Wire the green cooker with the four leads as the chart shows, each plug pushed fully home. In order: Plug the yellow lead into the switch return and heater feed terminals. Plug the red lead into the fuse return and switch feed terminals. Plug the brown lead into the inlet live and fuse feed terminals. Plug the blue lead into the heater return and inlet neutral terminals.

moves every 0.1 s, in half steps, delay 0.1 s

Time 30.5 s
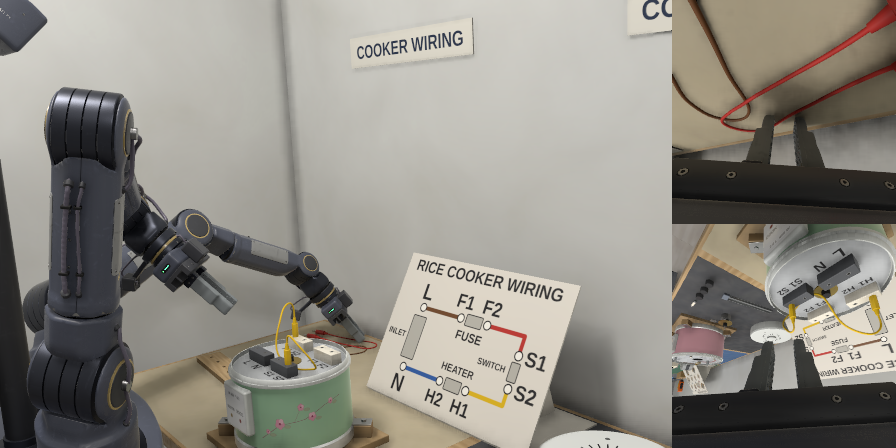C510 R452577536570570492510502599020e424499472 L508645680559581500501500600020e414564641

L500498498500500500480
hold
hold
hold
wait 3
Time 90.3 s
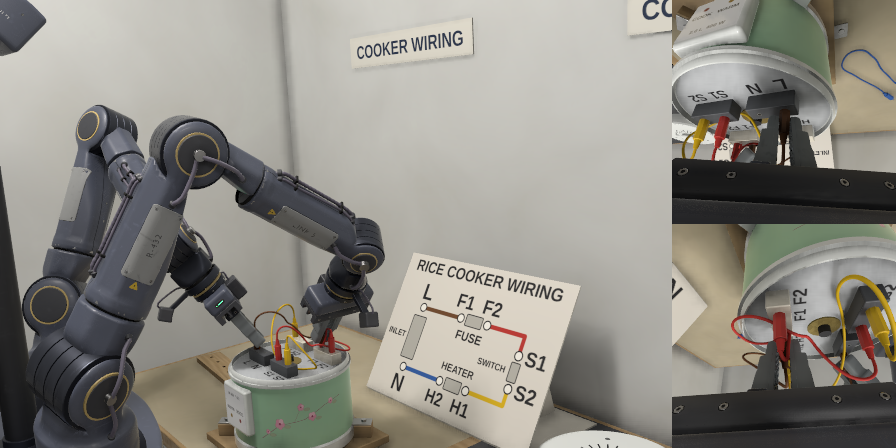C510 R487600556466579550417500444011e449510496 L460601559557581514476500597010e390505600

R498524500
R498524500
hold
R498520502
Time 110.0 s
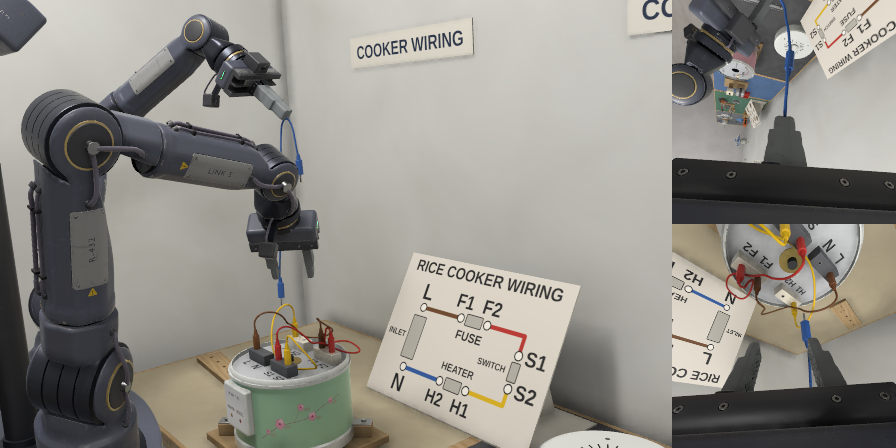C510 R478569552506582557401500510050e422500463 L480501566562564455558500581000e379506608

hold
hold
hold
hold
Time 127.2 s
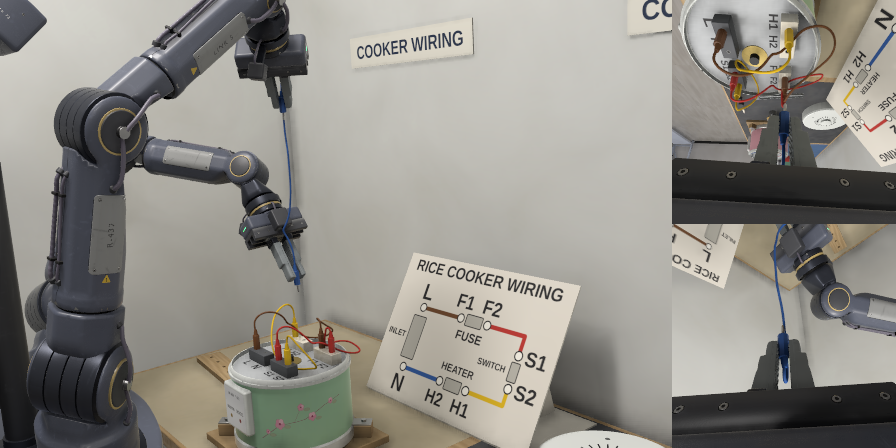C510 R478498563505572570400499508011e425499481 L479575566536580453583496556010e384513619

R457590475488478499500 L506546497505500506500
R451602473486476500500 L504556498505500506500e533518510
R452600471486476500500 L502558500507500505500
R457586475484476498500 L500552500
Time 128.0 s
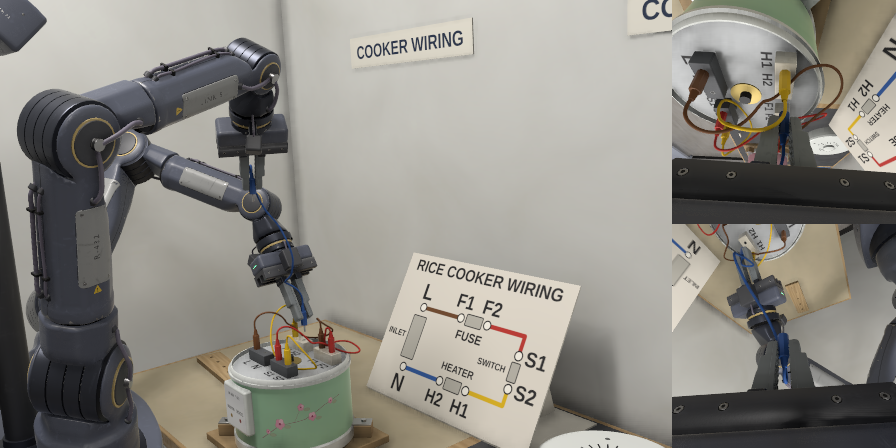C510 R463531554487583555402499478011e421500464 L480594565532585457583498556010e394518621

L498502498
hold
hold
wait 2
L494496497498502502500
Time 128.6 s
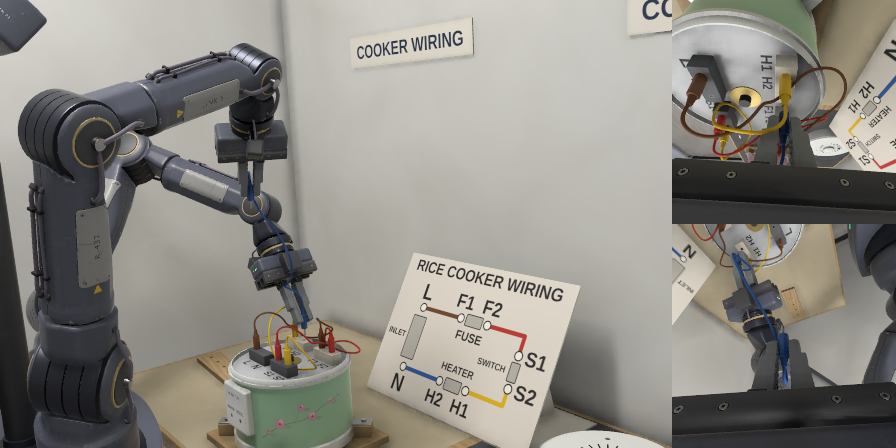C510 R462533554485584553403498476011e421500464 L480595565532585457583497556010e395518621

L487494495496502504500
L485492494494500505500
L487492493496500504500
L489496495498500504500
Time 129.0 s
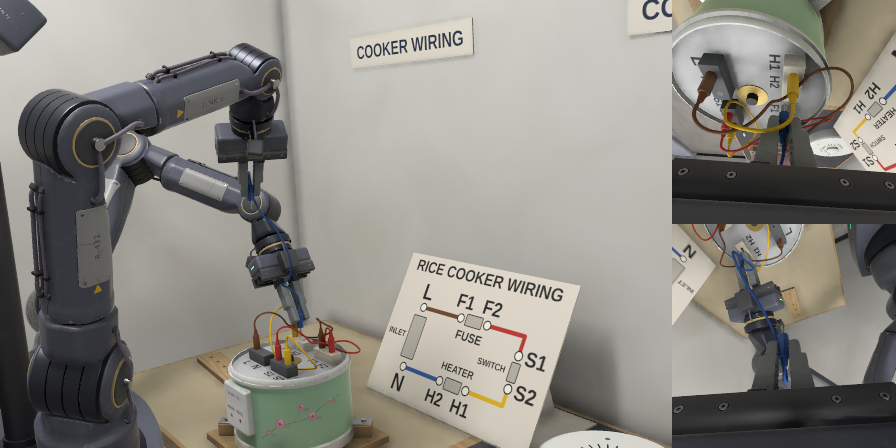C510 R462533554485584553403498476011e421500464 L478594564529584455583501556010e394518622

L494504497498500502500
L496510498
L498512500
L498510500
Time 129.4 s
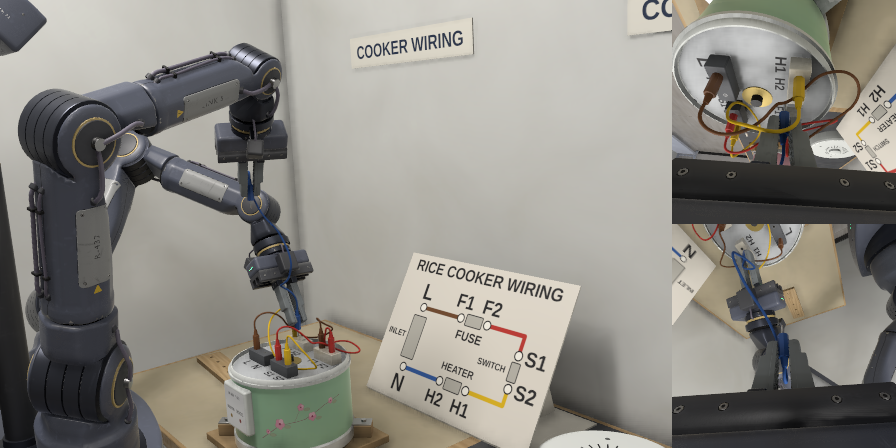C510 R462533554485584553403498476011e421500464 L477595564528584454583503555010e394518622

L500508502
L504504504
L509500505
L511498505
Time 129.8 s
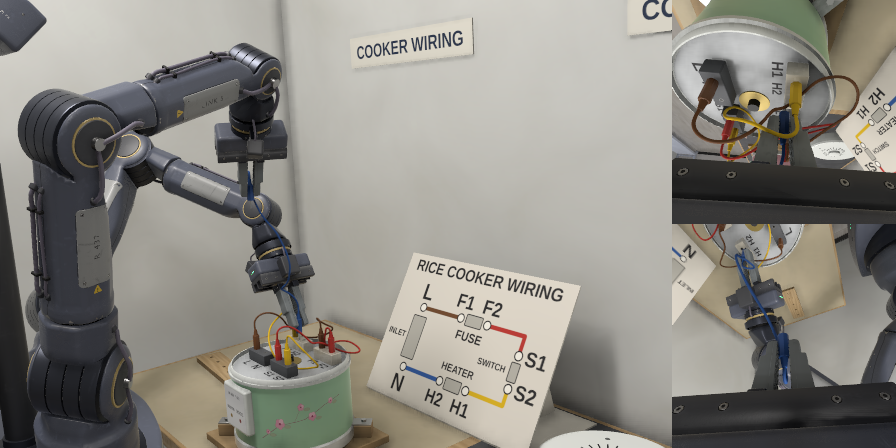C510 R462533554485584553403498476011e421500464 L478597565528584454583503555010e395519623

L511498505
L509500505
L509500505
L509500505
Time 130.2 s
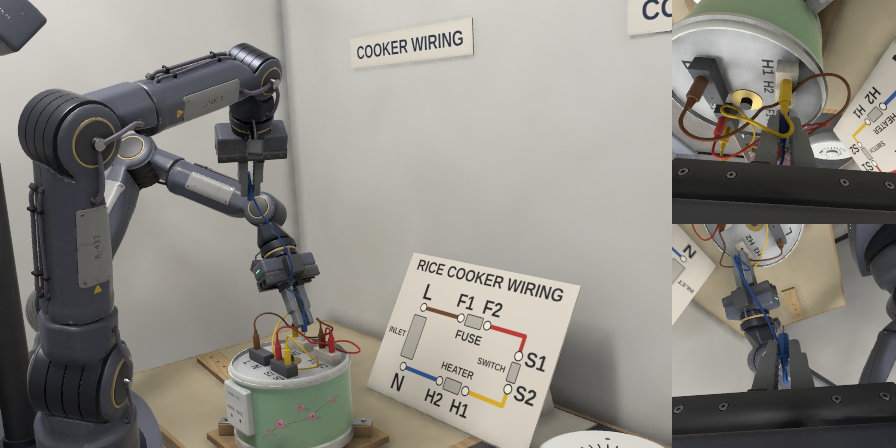C510 R462533554485584553403498476011e421500464 L480597566528584454583503555010e397520623

L509498505
L509498505
L502498502
L494498497
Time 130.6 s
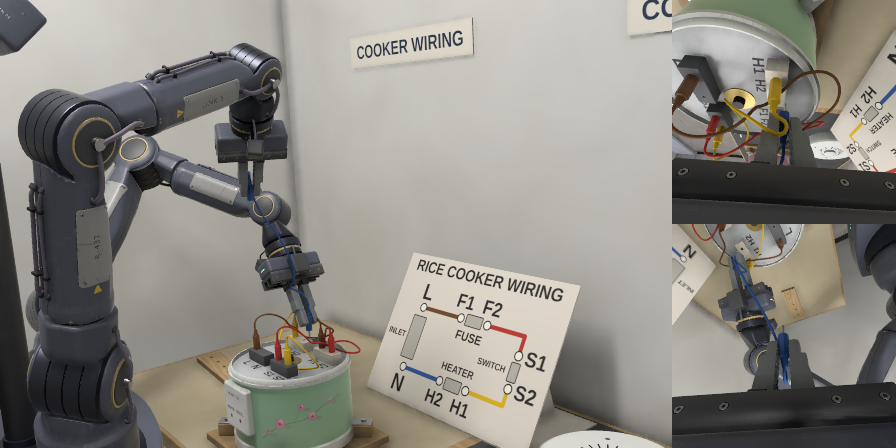C510 R462533554485584553403498476011e421500464 L483597567528584454583503556010e398521623

L489498493
L487498493
L487500493
L489500495
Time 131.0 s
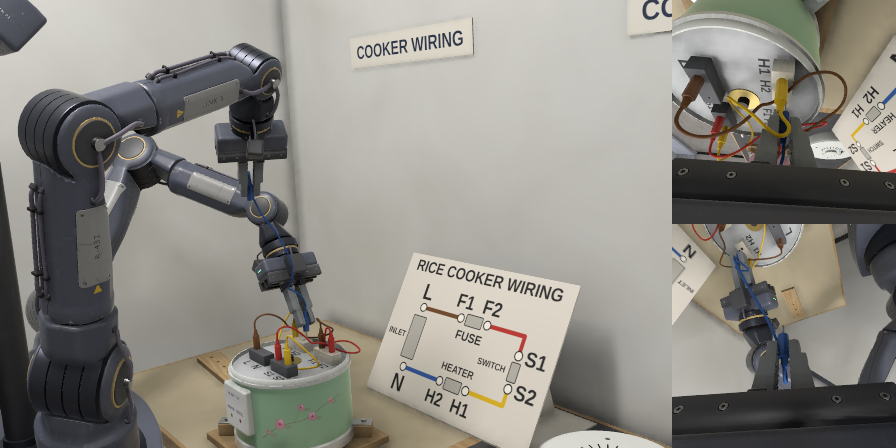C510 R462533554485584553403498476011e421500464 L481597566528584454583503556010e397521623

hold
L498500498
L498506498
L498510498
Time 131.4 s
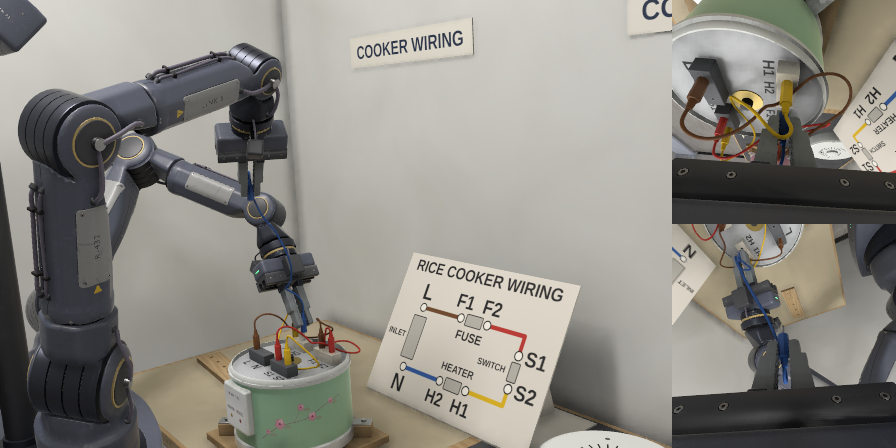C510 R462533554485584553403498476011e421500464 L480597566528584454583503556010e397520623

L498512498
L498512498
L498514498
R498500498 L498516498
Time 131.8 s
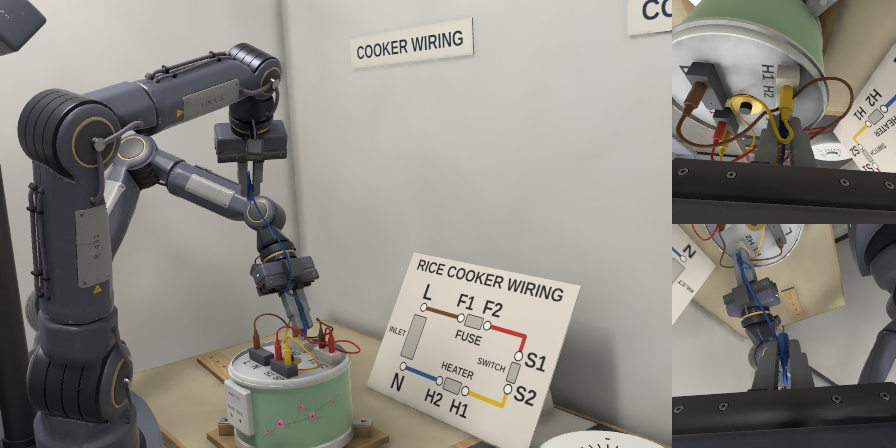C510 R462533554485584553403498476011e421500464 L480599566528584454583503556010e397521623

L498516498
L498520498
L498524498
L498526498
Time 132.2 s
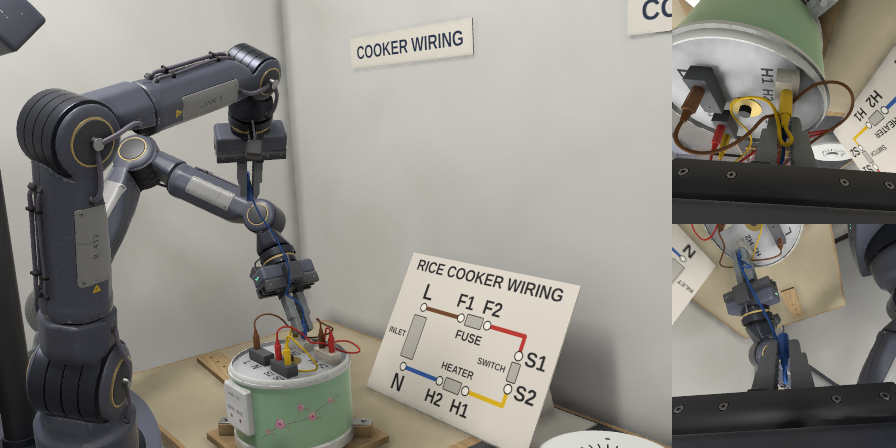C510 R462533554485584553403498476011e421500464 L480600566529584454583502556010e398521624

L498522498
hold
L498516498
L500512498
L500506498
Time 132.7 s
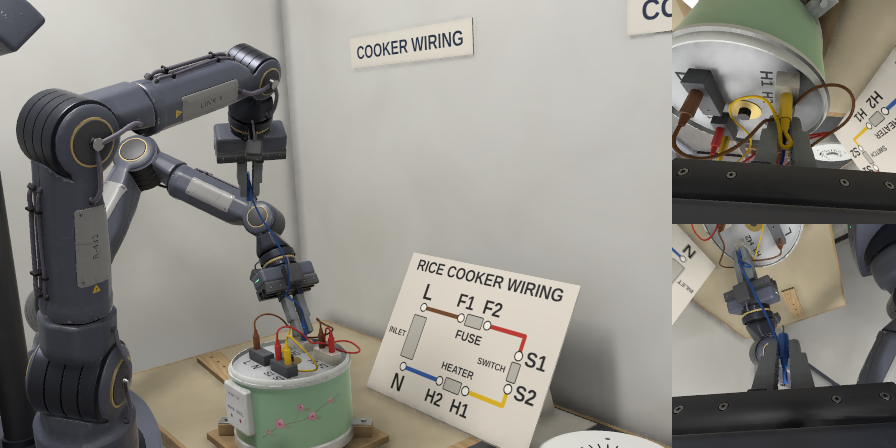C510 R462533554485584553403498476011e421500464 L480601566529584454583502556010e398522624

L498502498
L498500498
hold
hold
L498500498500500502510
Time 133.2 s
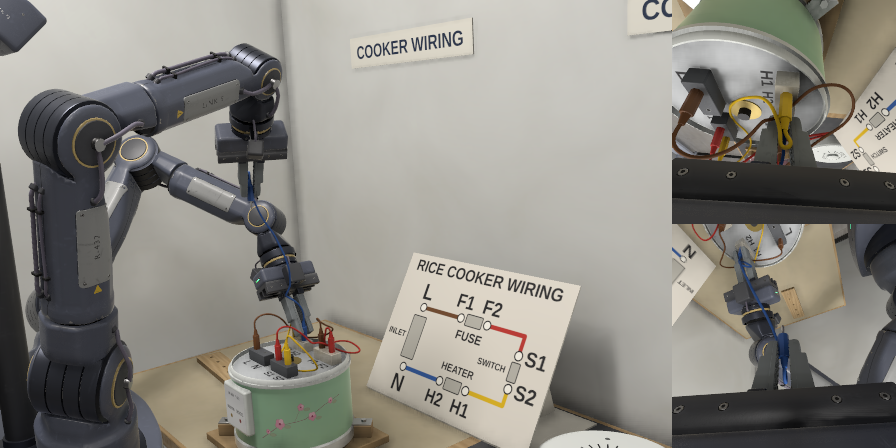C510 R462533554485584553403498476011e421500464 L480601566528584454583503555010e398521624

hold
hold
hold
hold
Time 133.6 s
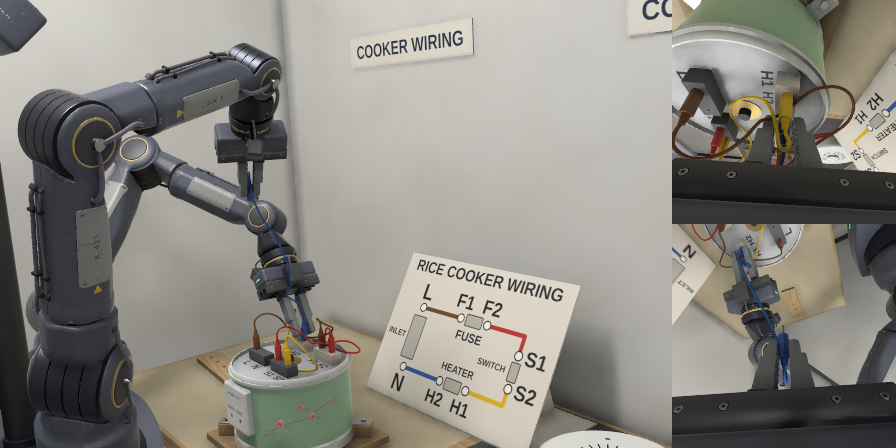C510 R462533554485584553403498476011e421500464 L480601565527585454583503556020e398521623

L500498500
L498494502
L495484507
L489472513
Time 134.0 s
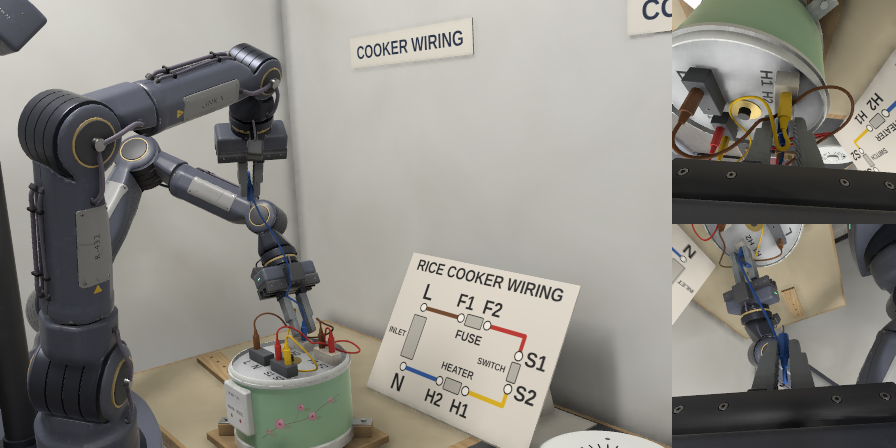C510 R462533554485584553403498476011e421500464 L480600566527585454583503555020e398521623

L484458522
R498504498 L479444531500500498505
R498518498 L476430537
R498536498 L475422541500500500517
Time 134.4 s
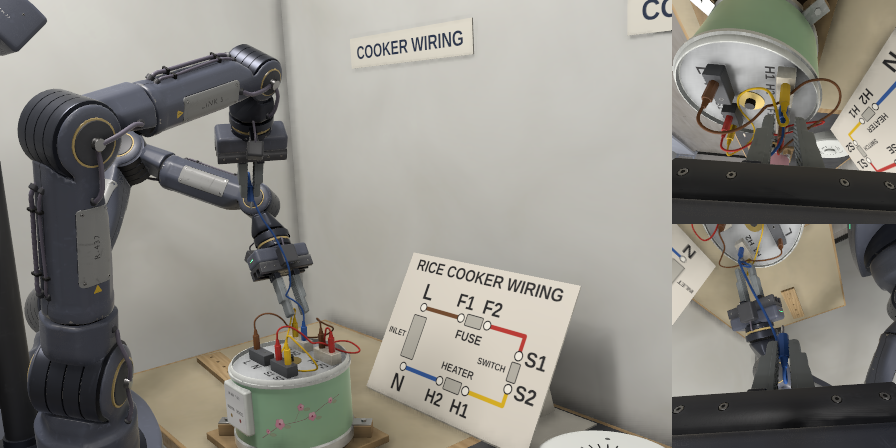C510 R462533554485584553403498476011e421500464 L477591571528584454583503556020e391518623

R498554500 L473418541
R498570500 L473418541500500500511
R498588498 L473418541
R498600498 L473424541
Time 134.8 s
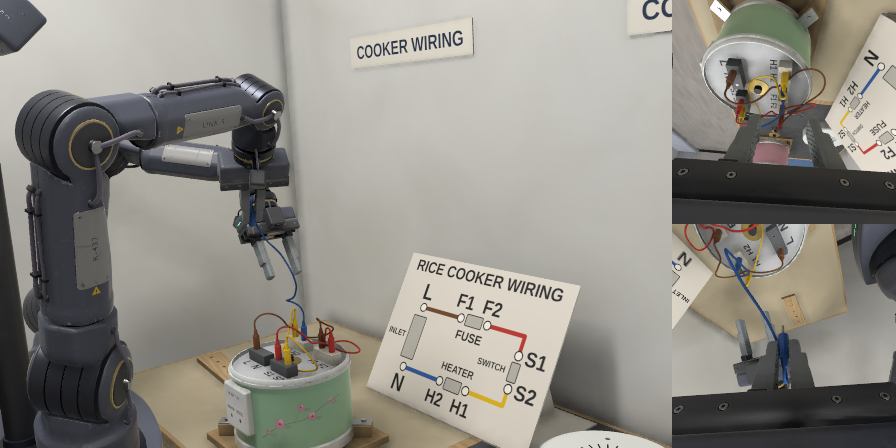C510 R462546554485584553403498475011e421501462 L471574580528584454583503556048e380513621

R498608498500502498500 L476432535
R500608498 L481446528
R500606498 L486460520
R500602498e508494537 L489474513500500500503
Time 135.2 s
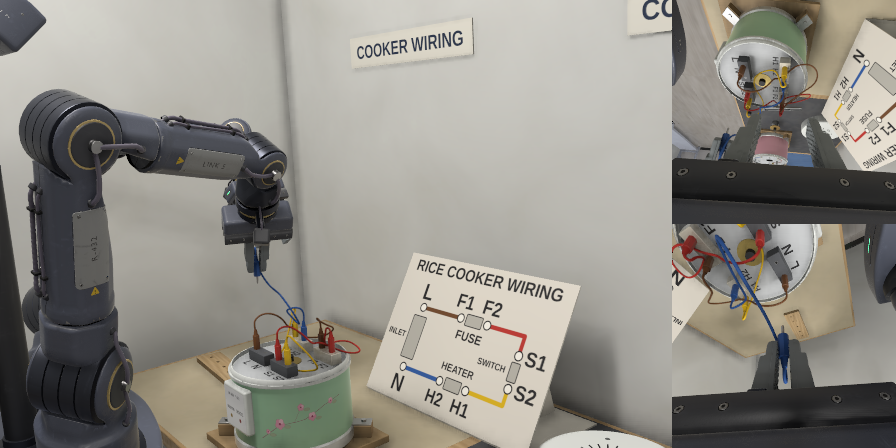C510 R462568554486584553403499476011e422500463 L467561587528584454583503556048e372510618

R498592498e509494541 L494488505
R498578498
R500566498
R500552498
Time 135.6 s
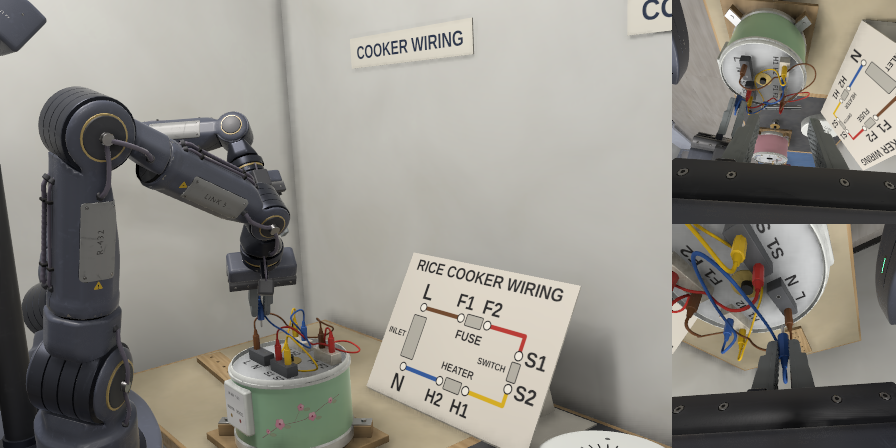C510 R462587554486584553403499476011e424499471 L466559589528584454583503556051e371510617

R498540498 L498498498
R498524498
hold
R500502498
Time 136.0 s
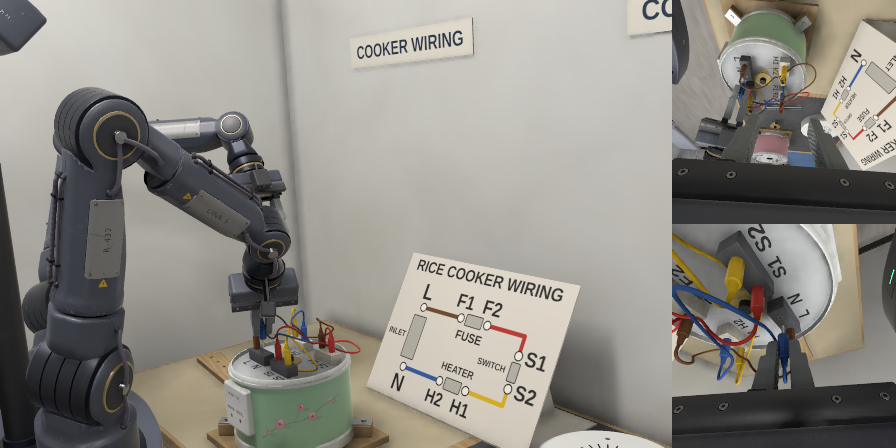C510 R462594554486584553403499476011e427500476 L466559589528584454583503556051e371510617

hold
hold
R498500500502500498500
R498502500504498496500
R500504500504498496500
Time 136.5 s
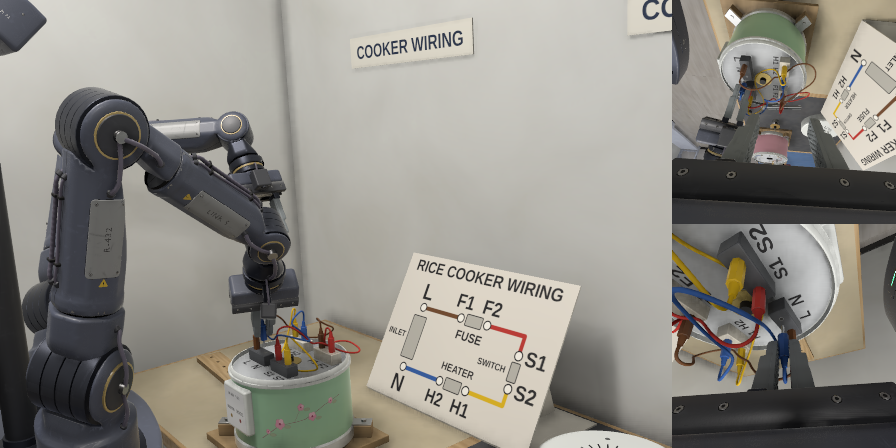C510 R462595554487584553403500476011e427500476 L466559589528584454583503556051e371510617

R500508498
R498510498
R498512498
R500512500
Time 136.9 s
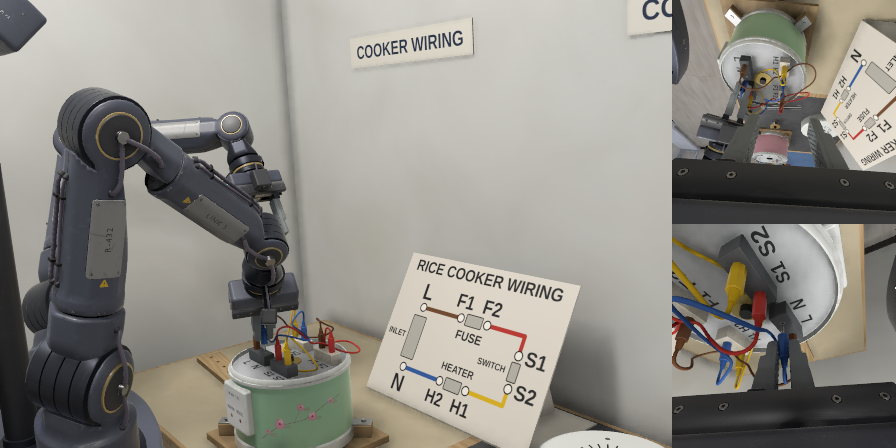C510 R462597554487583554403501475011e428500476 L466559589528584454583503556051e371510617

R500510498
R498510498
R500512498
R500514498
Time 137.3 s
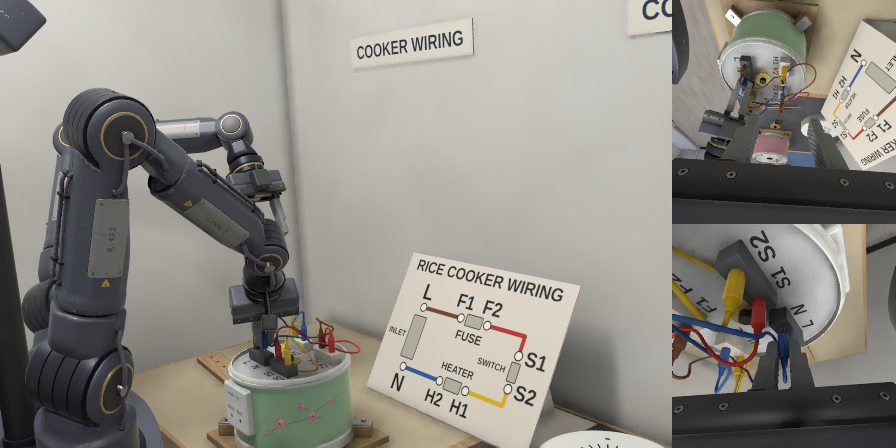C510 R462599554487583554403501475011e429500478 L466559589528584454583503556051e371510617

R500514498
R500514498
R500516498
R498516498
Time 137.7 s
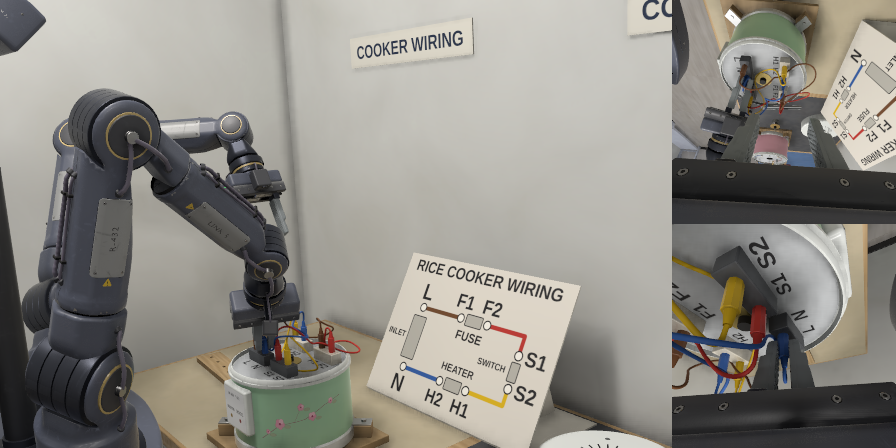C510 R462601554487583555403501475011e430500479 L466559589528584454583503556051e371510617

R498518498
hold
R498516498
R498510498
R498506498
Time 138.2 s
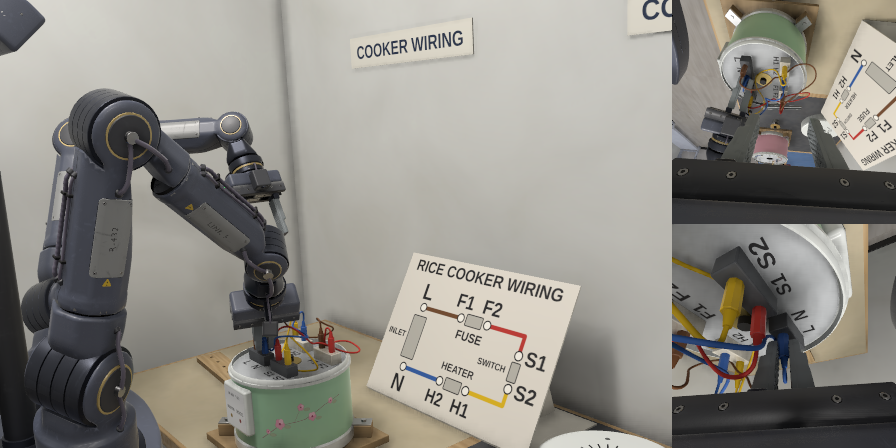C510 R462601554487582555403501476011e430500479 L466559589528584454583503556051e371510617

R498500498
hold
R498498498
hold
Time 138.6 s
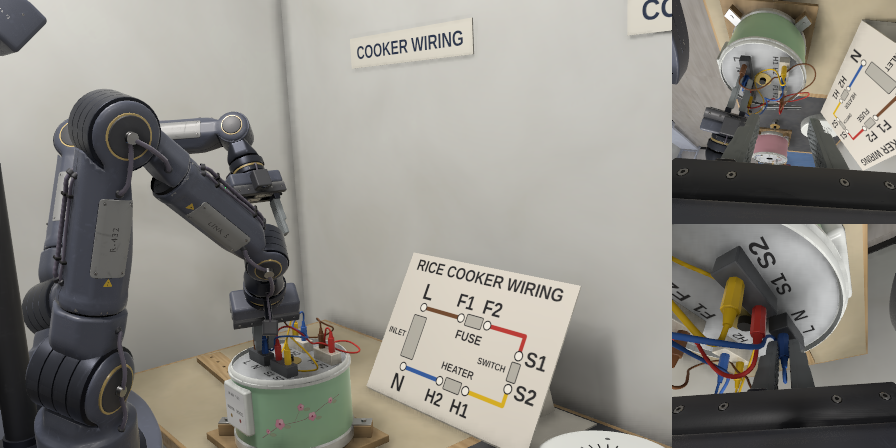C510 R462601554487583554403501475011e430500479 L466559589528584454583503556051e371510617

hold
R500498498500500498510
hold
hold
hold
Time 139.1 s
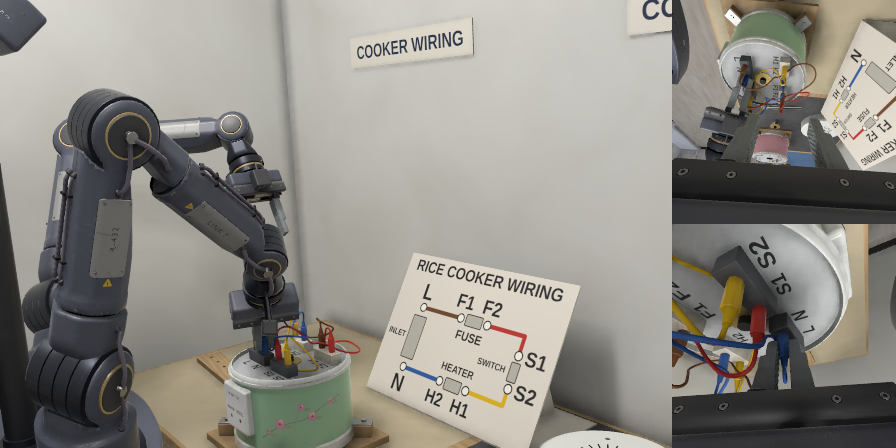C510 R462601554488583554403502475012e430500478 L466559589528584454583503556051e371510617

hold
hold
R498498496
R499488492
R500476484
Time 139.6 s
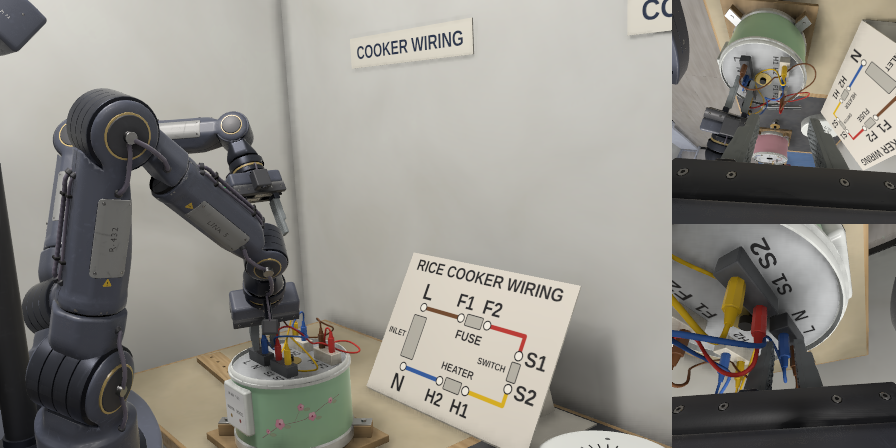C510 R462601554488583554403502475021e430500478 L466559589528584454583503556051e371510617

R503462475
R506452467500500500506
R507438459
R507430455500500502518
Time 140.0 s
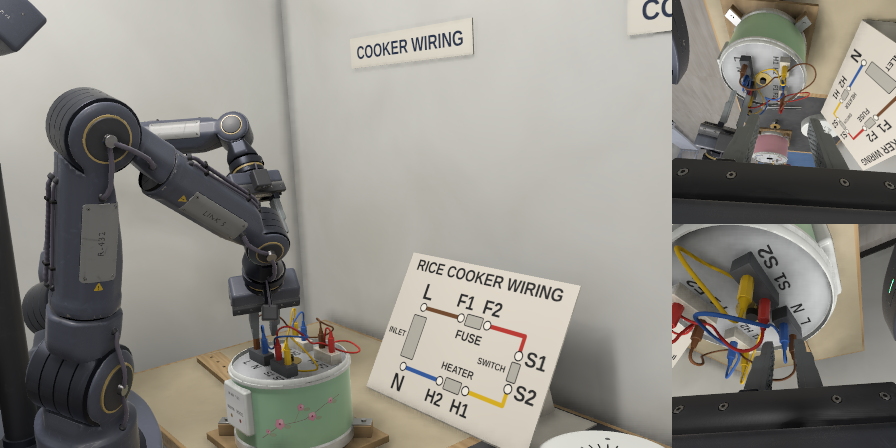C510 R464592548488583554403502476021e426500471 L466559589528584454583503556051e371510617

R508426451
R510428450500500500522
R509434457
R506446465
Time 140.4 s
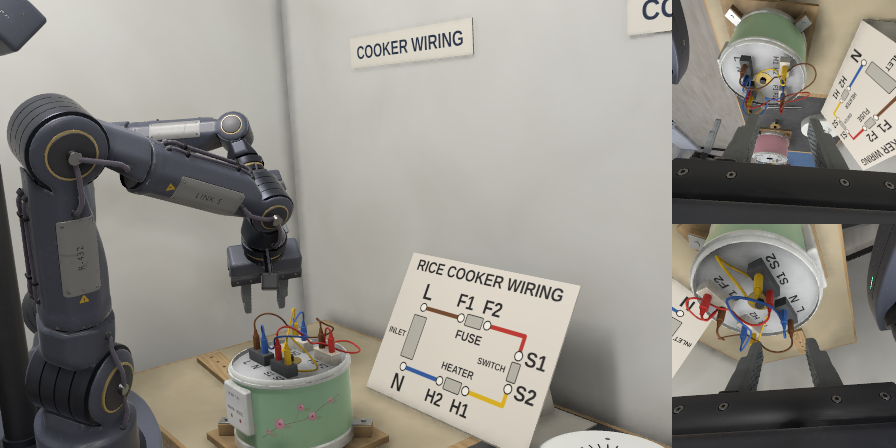C510 R466577539488583555403502476045e420502456 L466559588528584454583503556051e371510617

R503460475
R500472482
R499486490
hold
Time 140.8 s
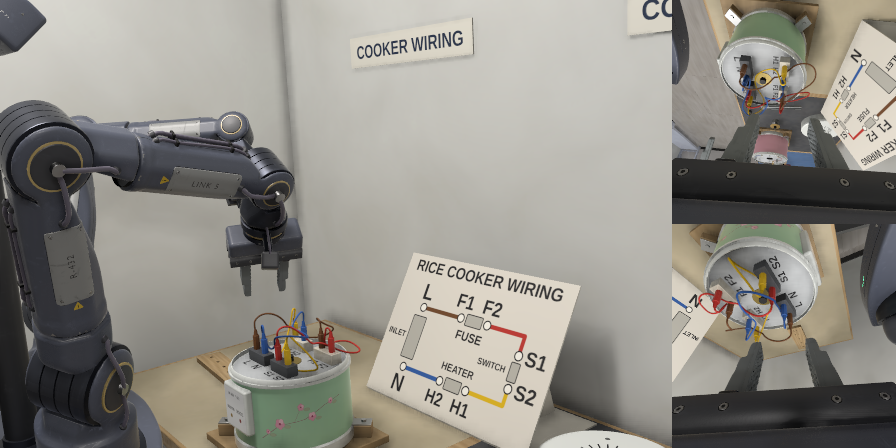C510 R467570534488583554403502476045e418504450 L466559588528584454583503556051e371510617

hold
hold
hold
hold
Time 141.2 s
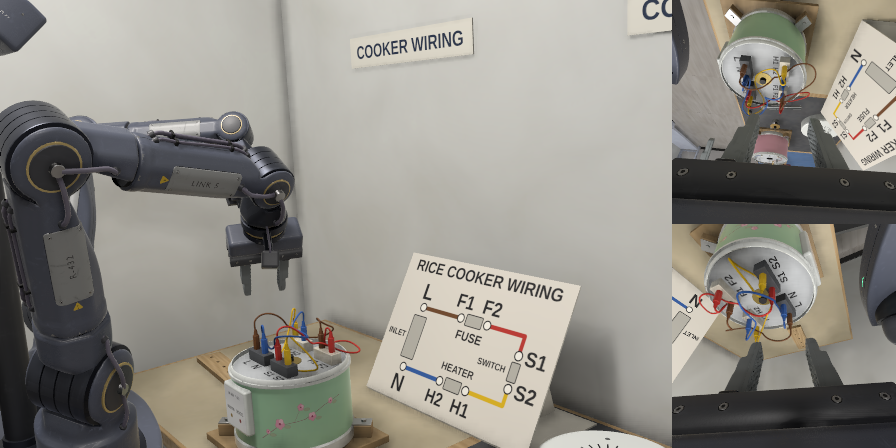C510 R467570534488583554403502476045e418504450 L466559588528584454583503556051e371510617

hold
hold
hold
hold
